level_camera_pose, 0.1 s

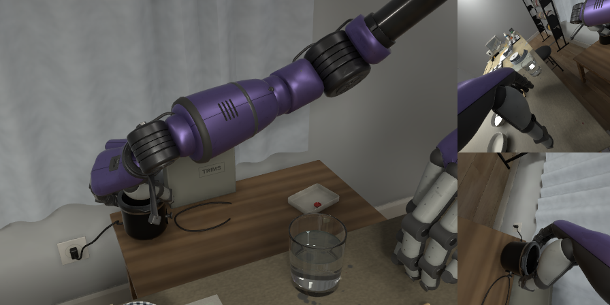R -257 735 1079, 21 76 62, -97 7 23, 114, tips 26 10 218, 41 148 220, 11 152 219, -17 75 98, -39 73 89. L 319 484 582, 0 100 0, 93 0 38, 168, tips 26 19 216, 37 -182 218, 7 -183 219, -22 -184 213, -49 -181 180. Camera 843, -2 49 87, 100 4 0
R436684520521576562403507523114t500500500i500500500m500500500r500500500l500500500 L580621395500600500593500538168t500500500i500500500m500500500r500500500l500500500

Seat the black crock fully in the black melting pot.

R436684520521576562403508523099t501532499i499486499m499482498r499500500l501500500
